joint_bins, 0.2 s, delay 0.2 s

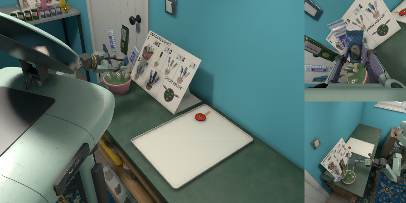R joints -71 59 48 121 101 71 46, 766 70 238, 77 -52 -37, -61 -44 -65, 35. Torso joints 590. Base. Camera -305 -457 923, 75 26 -61, 33 -94 0

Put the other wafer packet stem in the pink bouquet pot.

132 120 121 115 125 115 106 1 128 128 128 128
